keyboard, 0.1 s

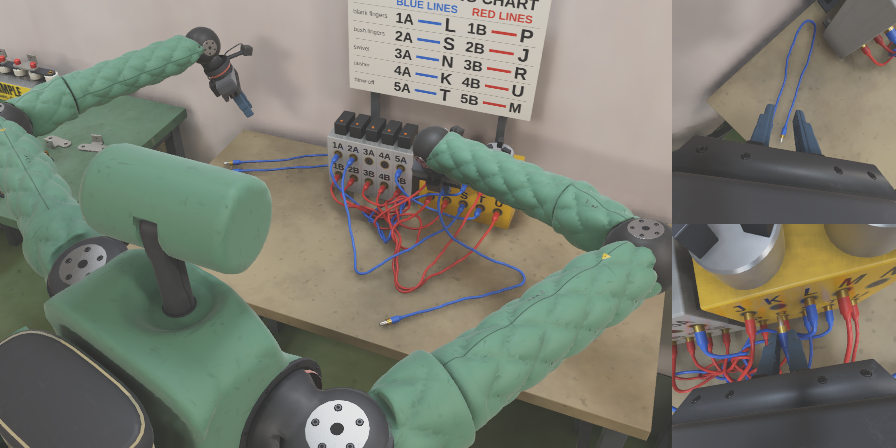R 219 957 1252, 21 86 46, 91 0 -41, 12. L -262 897 1538, 41 91 8, 20 0 -98, 27. Base. Camera 1076, -2 65 76, 100 3 0

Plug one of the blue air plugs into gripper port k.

R> x12
